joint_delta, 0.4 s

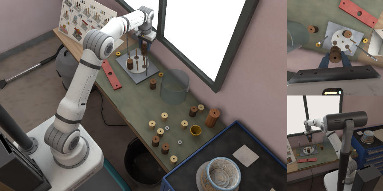R joints -18 45 69 0 66 1, 688 210 200, 0 0 -100, -29 96 0, 37. Torso joints 529. Base. Camera 8 -555 1285, 36 41 -84, 75 -66 0

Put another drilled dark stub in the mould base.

R501508514500475499494 B500500500
